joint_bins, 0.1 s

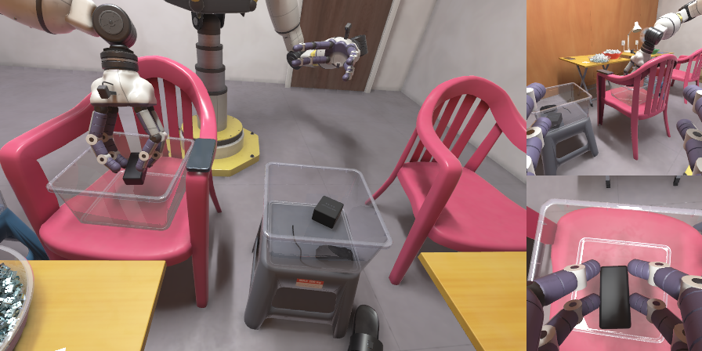R joints 106 91 -133 136 -139 69 11, 478 -639 432, 32 -23 -92, -67 -74 -5, 39, tips 29 -32 234, 29 33 234, -29 35 235, -29 -34 235. L joints 9 29 -10 115 108 -69 26, 563 116 623, 6 -100 -7, -100 -6 0, 202, tips 29 117 235, 29 -117 234, -29 -117 234, -29 117 234. Torso joints 326. Camera 1132 -853 869, -51 61 -60, 73 68 8

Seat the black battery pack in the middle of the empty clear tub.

121 126 125 126 118 122 135 50 128 128 128 128 128 128 128 127 128 128 128 128 128 128 128 128 128 128 128 255 128 128 128 128 128 128 128 128 128 128 128 128 128
